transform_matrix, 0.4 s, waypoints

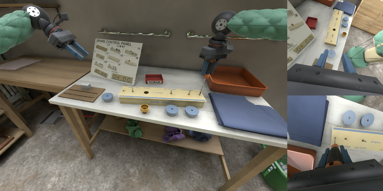R 712 -270 192, 0 0 -100, -32 95 0, 33. L 687 341 272, 0 -71 -71, -100 -1 0, 44. Base. Camera 148 8 439, 81 6 -59, 8 -100 0
right matrix: -0.949 -0.316 -0.001 0.712 -0.316 0.949 -0.001 -0.270 0.002 0.000 -1.000 0.192; gripper: 0.033
left matrix: 0.004 -1.000 0.004 0.687 -0.705 -0.006 -0.709 0.341 0.709 0.000 -0.705 0.272; gripper: 0.044
base: 0.000 0.000 0.000

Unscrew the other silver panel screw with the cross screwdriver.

right matrix: -0.839 0.545 -0.002 0.711 0.545 0.839 -0.003 -0.272 -0.001 -0.004 -1.000 0.192; gripper: 0.000
left matrix: 0.003 -1.000 0.004 0.687 -0.710 -0.005 -0.704 0.341 0.704 -0.001 -0.710 0.272
